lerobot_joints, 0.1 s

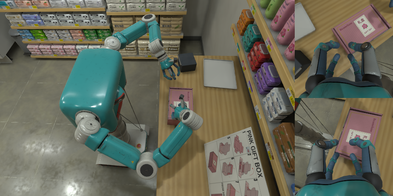R joints 62 33 -29 89 -79 96 -90, 457 -74 1023, -25 64 -72, 80 -28 -53, 46, tips 0 -27 123, 27 0 123, 0 33 124, -27 0 123. L joints 71 67 -51 135 -113 72 7, 439 151 1035, 54 -37 -76, 4 -89 46, 34, tips 0 24 123, 23 0 123, 0 -24 124, -23 0 123. Torso joints 413. Base. Camera 381 -563 1891, -9 54 -84, 99 9 -5
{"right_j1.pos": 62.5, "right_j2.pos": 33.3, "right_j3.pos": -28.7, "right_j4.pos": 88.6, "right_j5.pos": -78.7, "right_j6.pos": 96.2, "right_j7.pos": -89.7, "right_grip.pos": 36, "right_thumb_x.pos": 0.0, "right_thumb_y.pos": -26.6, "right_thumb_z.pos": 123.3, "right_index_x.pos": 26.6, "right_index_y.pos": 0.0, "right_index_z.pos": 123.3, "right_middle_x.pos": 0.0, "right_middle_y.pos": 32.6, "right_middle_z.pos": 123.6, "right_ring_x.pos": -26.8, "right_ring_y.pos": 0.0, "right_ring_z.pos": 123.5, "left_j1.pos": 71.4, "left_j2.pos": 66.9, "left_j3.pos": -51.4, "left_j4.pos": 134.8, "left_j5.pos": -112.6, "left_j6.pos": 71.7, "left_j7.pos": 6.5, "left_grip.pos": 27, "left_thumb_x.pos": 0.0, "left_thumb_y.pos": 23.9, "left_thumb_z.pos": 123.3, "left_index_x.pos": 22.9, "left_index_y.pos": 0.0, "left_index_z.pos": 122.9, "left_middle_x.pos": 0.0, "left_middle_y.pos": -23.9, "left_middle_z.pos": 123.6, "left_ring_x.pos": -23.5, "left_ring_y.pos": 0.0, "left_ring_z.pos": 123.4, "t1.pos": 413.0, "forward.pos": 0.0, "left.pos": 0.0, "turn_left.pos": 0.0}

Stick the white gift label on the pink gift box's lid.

{"right_j1.pos": 60.5, "right_j2.pos": 41.7, "right_j3.pos": -23.9, "right_j4.pos": 91.1, "right_j5.pos": -77.1, "right_j6.pos": 98.4, "right_j7.pos": -89.1, "right_grip.pos": 33, "right_thumb_x.pos": 0.0, "right_thumb_y.pos": -26.7, "right_thumb_z.pos": 123.3, "right_index_x.pos": 26.8, "right_index_y.pos": 0.0, "right_index_z.pos": 123.3, "right_middle_x.pos": 0.0, "right_middle_y.pos": 27.5, "right_middle_z.pos": 123.1, "right_ring_x.pos": -27.4, "right_ring_y.pos": 0.0, "right_ring_z.pos": 123.4, "left_j1.pos": 71.3, "left_j2.pos": 67.0, "left_j3.pos": -51.4, "left_j4.pos": 134.8, "left_j5.pos": -112.7, "left_j6.pos": 71.7, "left_j7.pos": 6.5, "left_grip.pos": 27, "left_thumb_x.pos": 0.0, "left_thumb_y.pos": 24.7, "left_thumb_z.pos": 123.3, "left_index_x.pos": 22.7, "left_index_y.pos": 0.0, "left_index_z.pos": 123.3, "left_middle_x.pos": 0.0, "left_middle_y.pos": -23.1, "left_middle_z.pos": 123.5, "left_ring_x.pos": -24.2, "left_ring_y.pos": 0.0, "left_ring_z.pos": 123.3, "t1.pos": 413.4, "forward.pos": 0.1, "left.pos": 0.0, "turn_left.pos": 0.0}
